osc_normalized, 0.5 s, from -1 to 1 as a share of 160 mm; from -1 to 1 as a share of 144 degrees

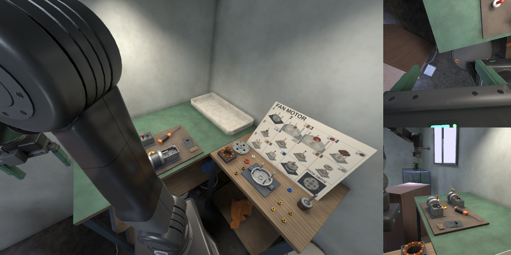R 306 320 1138, 0 0 -100, 4 -100 0, 110. Camera -91 -28 1528, 71 -26 -66, -35 -94 0

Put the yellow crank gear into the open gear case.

[0.351, -0.759, -0.003, 0.002, -0.001, 0.018, -1.00]
